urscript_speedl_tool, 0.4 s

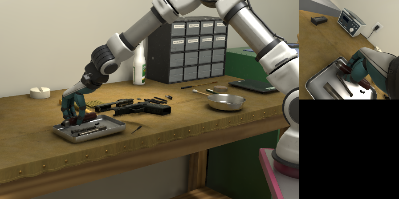R -226 458 1510, 0 100 1, -84 0 55, 24, tips 16 26 124, 21 65 125, 4 65 125, -13 64 122. Camera 501, 1 25 97, 100 -3 0

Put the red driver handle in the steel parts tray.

speedl(in_tool([0.000, 0.001, 0.010, 0.00, 0.00, 0.00]), a=5)
rq_move(232)
set_thumb([0.000, 0.000, 0.000])
set_index([0.000, 0.000, 0.000])
set_middle([0.000, 0.000, 0.000])
set_ring([0.000, 0.000, 0.000])
